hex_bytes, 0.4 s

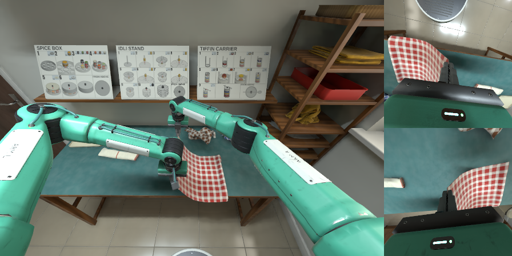R -82 578 585, -8 100 1, 100 8 0, 2. L -82 577 292, -8 100 0, -100 -8 -1, 2. Base. Head 0 42. Camera 1599, 0 67 74, 100 0 0

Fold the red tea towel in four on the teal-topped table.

7FA8137F78167FD7E7FFF8017F17FD800800800FFF800800800800800
